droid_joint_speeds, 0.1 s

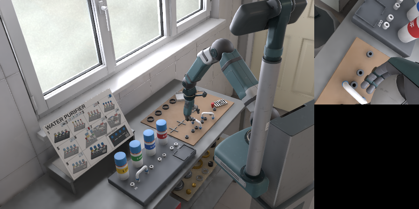R joints -1 46 99 35 -97, 553 -24 101, 8 -60 -80, -11 79 -60, 32, tips 15 23 124, 21 70 125, 5 70 125. Torso joints 695. Base. Camera -571 822 1166, 72 -39 -57, -51 -86 -6

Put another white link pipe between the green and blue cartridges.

[0.01, 0.03, -0.03, 0.00, -0.01, 0.67, 0.000, 0.000, 0.000, 0.000, 0.000, 0.000, 0.000, 0.000, 0.000, 0.000, 0.000, 0.000, 0.00]
